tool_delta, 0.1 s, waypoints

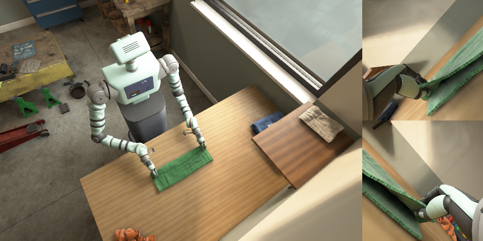R -134 1304 299, 32 77 -54, 39 -63 -67, 0, tips 13 31 105, 19 40 105, 7 42 106. L 193 1306 494, 32 78 -54, -40 63 67, 0, tips 13 -32 105, 19 -43 106, 4 -42 105. Base. Camera 1342, 2 88 48, 100 -3 0

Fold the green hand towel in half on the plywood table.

R500495503498500500500t503523490i496487494m497491495 L500506503501500500500t502476489i497515493m500508496 B500500501
